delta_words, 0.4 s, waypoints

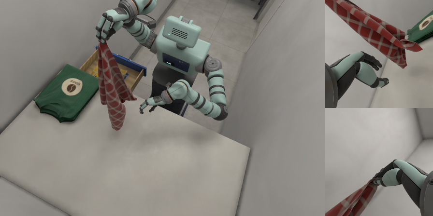R -142 416 432, -49 64 -59, -40 -77 -50, 0, tips 12 38 105, 18 41 105, 4 37 104. L 2 808 387, -36 90 -26, 86 42 27, 35, tips 13 -16 104, 18 -63 105, 3 -63 105. Base. Camera 1898, 9 89 45, 99 -10 0

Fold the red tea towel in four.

R left 1 tipaway 0 open 1t506537476i496475485m501489493 L left 1 away 1 tipaway 0 open 1t500501501i500500500m500500500 B500500501
